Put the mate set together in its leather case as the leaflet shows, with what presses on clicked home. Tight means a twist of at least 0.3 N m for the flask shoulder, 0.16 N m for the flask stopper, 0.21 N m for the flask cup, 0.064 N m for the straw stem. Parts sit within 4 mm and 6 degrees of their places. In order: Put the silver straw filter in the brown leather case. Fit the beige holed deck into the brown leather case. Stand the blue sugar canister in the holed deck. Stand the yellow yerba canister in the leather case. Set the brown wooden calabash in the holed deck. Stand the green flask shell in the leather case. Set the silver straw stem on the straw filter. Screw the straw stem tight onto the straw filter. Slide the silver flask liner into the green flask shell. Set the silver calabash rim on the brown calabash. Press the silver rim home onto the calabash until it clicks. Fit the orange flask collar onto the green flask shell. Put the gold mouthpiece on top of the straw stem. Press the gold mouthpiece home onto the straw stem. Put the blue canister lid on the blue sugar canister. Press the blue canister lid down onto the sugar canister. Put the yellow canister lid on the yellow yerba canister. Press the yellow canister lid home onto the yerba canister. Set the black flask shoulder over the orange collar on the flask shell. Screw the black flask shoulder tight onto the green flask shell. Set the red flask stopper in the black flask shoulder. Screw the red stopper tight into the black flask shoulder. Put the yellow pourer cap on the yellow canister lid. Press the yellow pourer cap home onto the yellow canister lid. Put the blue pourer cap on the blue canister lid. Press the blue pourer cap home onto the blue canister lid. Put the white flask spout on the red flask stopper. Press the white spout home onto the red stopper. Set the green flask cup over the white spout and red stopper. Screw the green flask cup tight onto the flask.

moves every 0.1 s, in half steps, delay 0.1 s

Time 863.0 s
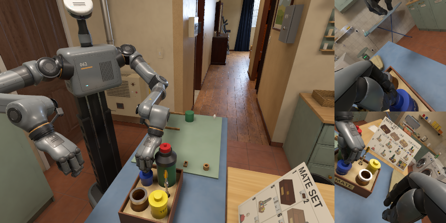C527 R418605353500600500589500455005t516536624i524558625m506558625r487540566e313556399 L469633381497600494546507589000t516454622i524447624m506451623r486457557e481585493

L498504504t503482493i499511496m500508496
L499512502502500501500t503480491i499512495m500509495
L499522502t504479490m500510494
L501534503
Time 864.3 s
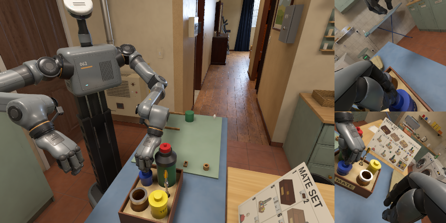C527 R418604355501600499589499455005t516536624i524558625m506558625r487540566e313556399 L468634381497600492546508589000t516454622i524447625m506451623r486457557e480585492

L505508489502500501500
hold
Lt503482492i499512495m500511495
L501510507t503481491i499513494m500509494
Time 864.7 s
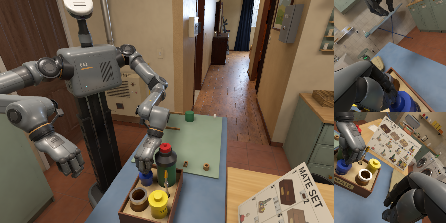C527 R418605353500600500589500455005t516536624i524558625m506558625r487540566e313556399 L468633379496600493546508588000t517453622i524446625m506451623r486457557e481585492

R503500503 Lt503480490m500510494
hold
Lt503481491i499512495m500509495r500500499
L504508500t503480490i499513494
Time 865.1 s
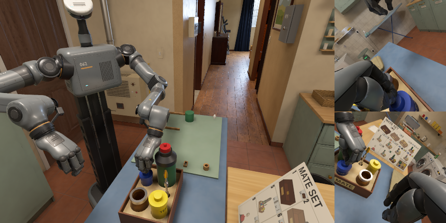C527 R418604354500600500589499455005t516536624i524558625m506558625r487540566e313556399 L468634380496600493546508588000t517454622i524446625m506451623r486457557e481585492

hold
R501500498 L502508505t503481491i499512495r500500501
L501504512504500500500t502490496i499507497m500503497r500501504
R499502497 L502494514505500498500t501504500i500500499m500495500r500501505
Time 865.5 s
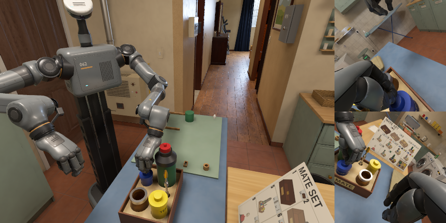C527 R418604353500600500589499455005t516536624i524558625m506558625r487540566e314556398 L468634380496600493546508589000t517454622i524446624m506451624r486457557e481585493

L500476509t500510502i500497500m500492501r500502507
L501450503i500497500r500501506
L502422501r500501505
L500412504
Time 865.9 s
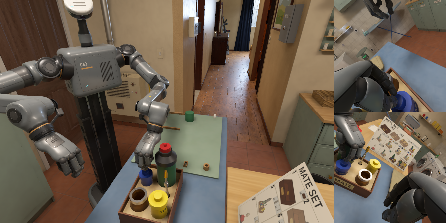C527 R418605353500600500589500455005t516536624i524558625m506558625r487540566e313556399 L469626382497600495546506589003t517462623i524443624m506443624r487459565e484582493

L505416509
L511426514
L518436524502500501500
L524448535502498501500t500504500i500496500m500496500
